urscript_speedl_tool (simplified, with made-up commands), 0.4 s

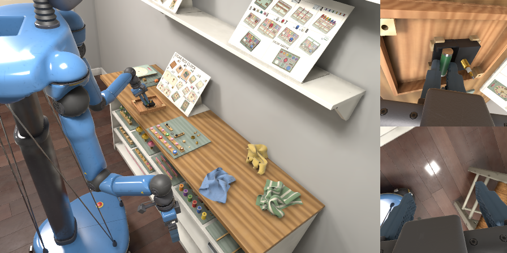R 23 952 581, 23 97 -12, 29 -18 -94, 94. L -196 1022 1537, 47 88 -8, 79 -37 49, 13. Base. Camera 1862, 6 61 79, 100 -10 0

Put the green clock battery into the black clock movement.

right: speedl(in_tool([0.000, 0.000, 0.000, 0.00, 0.00, 0.00]), a=5)
right: rq_move(0)
left: speedl(in_tool([0.004, -0.005, 0.009, 0.00, -0.01, 0.00]), a=5)
left: rq_move(179)
set_base([0.000, 0.000, 0.000])
